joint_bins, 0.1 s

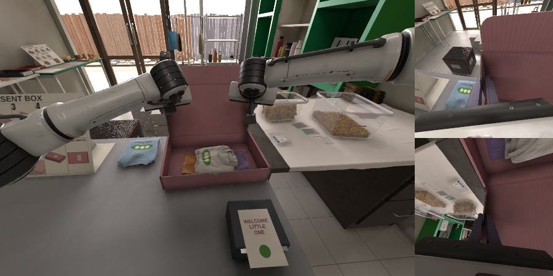R joints 122 27 -122 91 64 -71 -86, 676 -233 1009, 72 -34 -60, 42 91 0, 11. L joints 90 14 -76 83 -144 94 76, 677 94 1008, 77 23 -60, 29 -96 0, 10. Torso joints 263. Base. Head -6 36. Camera 157 -9 1248, 80 -8 -59, -10 -99 0

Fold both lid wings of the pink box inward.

128 127 128 127 128 126 129 21 133 129 123 128 133 126 131 20 127 128 128 128 128 128
